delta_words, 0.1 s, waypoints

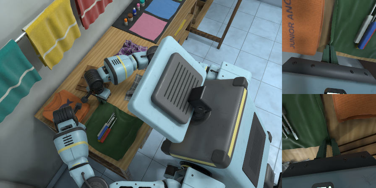R -223 998 507, 1 100 0, -89 1 45, 17. L -317 977 323, 0 100 1, 87 1 -50, 2. Base. Camera 1811, -1 88 48, 100 2 0

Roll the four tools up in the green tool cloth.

R right 3 down 2 near 1 tipaway 0 close 6 L right 0 tipaway 0 open 2 B500500500
